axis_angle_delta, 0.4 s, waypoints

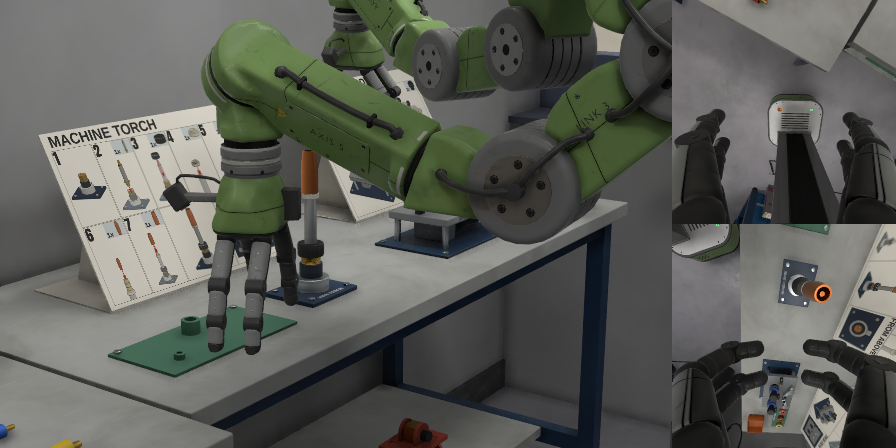R 407 -591 1075, 0 -11 -99, 97 -24 3, 38, tips 19 -27 130, 18 27 131, -18 26 130, -18 -26 131. L 375 100 987, 0 0 -100, 0 -100 0, 126, tips 18 74 147, 18 -74 147, -18 -74 147, -18 74 147. Base. Camera 64 1147 1363, 20 -95 -25, -98 -21 -1

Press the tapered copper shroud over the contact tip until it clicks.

right position: -2.5 -1.3 0.1; rotation: -0.09 0.99 -0.07 0.7; gripper: 3.8; thumb: 0.0 0.0 0.0; index: 0.0 0.0 0.0; middle: 0.0 0.0 0.0; ring: 0.0 0.0 0.0
left position: 0.0 0.0 0.0
